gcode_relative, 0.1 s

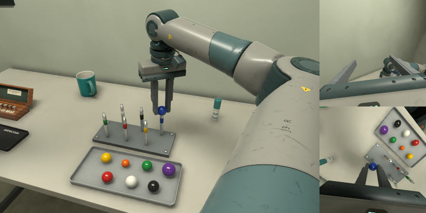R 672 -97 124, 1 1 -100, -57 82 0, 30. L 617 111 471, 79 -61 -10, -56 -77 29, 128. Camera 120 -243 529, 79 22 -57, 27 -96 1

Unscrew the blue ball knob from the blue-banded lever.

T1 G91 G1 X-0.2 Y-0.5 Z0.1 A0.1 B0.1 C12.3 S20.8
